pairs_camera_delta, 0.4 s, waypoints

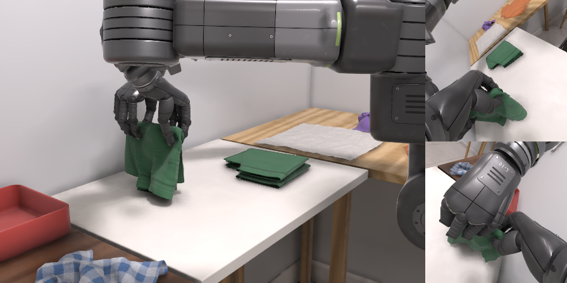R -158 -22 1085, 1 96 27, -63 22 -74, 4, tips 16 41 122, 21 60 125, 4 60 124, -13 56 122, -28 58 109. L -82 -6 1027, 0 96 27, -63 21 -75, 5, tips 16 -40 123, 21 -61 125, 4 -60 125, -12 -57 122, -27 -57 110. Base. Camera 408, -1 -96 -27

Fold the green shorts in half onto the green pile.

R: position x=+5 y=-21 z=-7 rotation rx=+0.5 ry=-0.5 rz=-0.1 grip=-4 thumb thumb_x=+2 thumb_y=+18 thumb_z=-8 index index_x=+0 index_y=-13 index_z=-4 middle middle_x=+0 middle_y=-5 middle_z=-2 ring ring_x=+0 ring_y=+0 ring_z=+0 little little_x=+0 little_y=+0 little_z=+0 | L: position x=+5 y=-21 z=-8 grip=-5 thumb thumb_x=+2 thumb_y=-21 thumb_z=-9 index index_x=-1 index_y=+14 index_z=-5 middle middle_x=+0 middle_y=+6 middle_z=-2 ring ring_x=+0 ring_y=+2 ring_z=-1 little little_x=+0 little_y=-1 little_z=+0 | base forward=+0 left=+0 turn_left=+0.0
